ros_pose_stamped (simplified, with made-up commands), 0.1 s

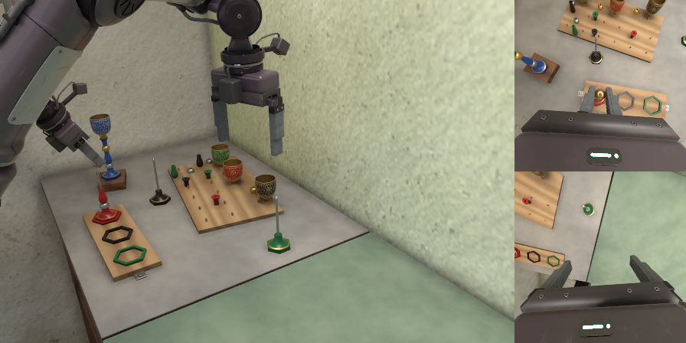R 526 -263 1112, 0 0 -100, 0 -100 0, 110. L 486 184 988, 50 -13 -85, -26 -97 0, 19. Base. Camera -41 -788 1406, 68 61 -42, 65 -76 -6
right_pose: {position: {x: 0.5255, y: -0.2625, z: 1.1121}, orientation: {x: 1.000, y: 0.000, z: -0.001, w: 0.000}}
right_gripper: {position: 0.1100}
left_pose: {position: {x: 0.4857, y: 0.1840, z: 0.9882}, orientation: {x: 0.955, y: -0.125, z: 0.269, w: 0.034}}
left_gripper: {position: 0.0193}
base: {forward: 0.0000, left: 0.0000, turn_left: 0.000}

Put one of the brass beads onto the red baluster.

right_pose: {position: {x: 0.5267, y: -0.2627, z: 1.1114}, orientation: {x: 1.000, y: 0.000, z: -0.001, w: 0.000}}
left_pose: {position: {x: 0.4818, y: 0.1867, z: 0.9838}, orientation: {x: 0.956, y: -0.121, z: 0.265, w: 0.034}}
left_gripper: {position: 0.0145}
base: {forward: 0.0000, left: 0.0002, turn_left: 0.000}
